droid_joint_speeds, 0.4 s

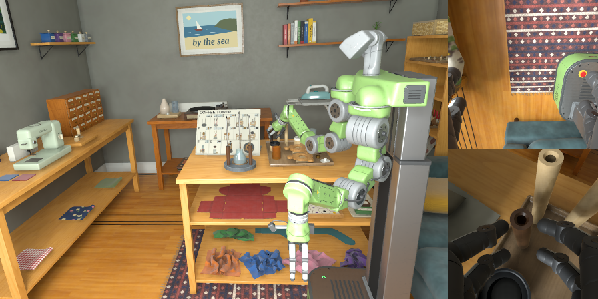R joints 60 11 48 63 154 95 -123, 406 -753 88, 38 -56 -73, -82 -57 0, 29, tips 18 -22 146, 18 23 147, -18 23 147, -18 -23 146. L joints 48 -25 83 59 72 -162 114, 326 476 14, 1 0 -100, 0 -100 0, 126, tips 18 74 147, 18 -74 147, -18 -74 147, -18 74 147. Torso joints 553. Base. Camera 394 1386 685, 15 -94 -31, -99 -14 -5

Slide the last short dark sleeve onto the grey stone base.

[0.00, 0.00, 0.00, 0.00, 0.00, 0.00, 0.00, 0.98, 0.000, 0.003, 0.001, 0.000, -0.004, 0.001, 0.000, -0.008, 0.000, 0.000, 0.011, 0.000, 0.00, 0.00, 0.00, 0.00, 0.00, 0.00, 0.00, 0.00, 0.000, 0.000, 0.000, 0.000, 0.000, 0.000, 0.000, 0.000, 0.000, 0.000, 0.000, 0.000, 0.000, 0.000, 0.000, 0.000]
